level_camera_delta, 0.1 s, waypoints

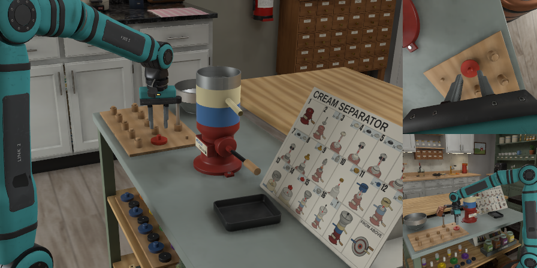R -137 573 1477, 0 100 0, -99 0 -14, 34. Base. Camera 646, 0 38 93, 100 0 0

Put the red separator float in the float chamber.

R500526500500500500500 B501501500
